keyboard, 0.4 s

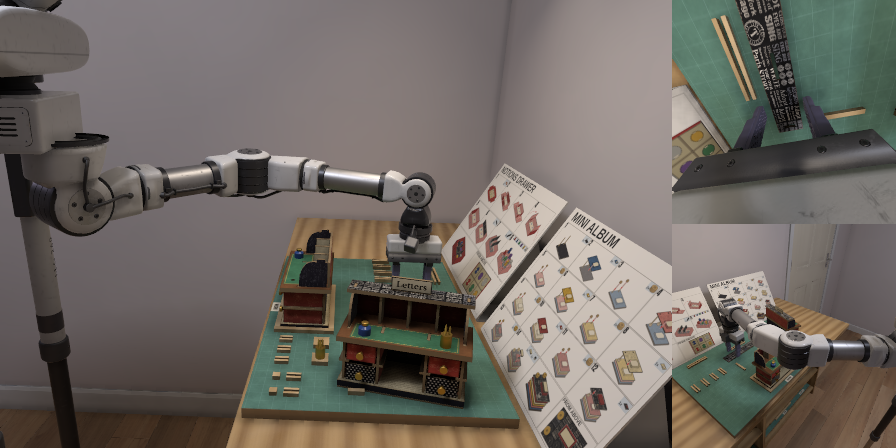R 177 463 1047, 0 100 0, -100 0 0, 52. Base. Camera 506, 1 29 96, 100 -3 0

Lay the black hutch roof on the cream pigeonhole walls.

> a1 f9 e1
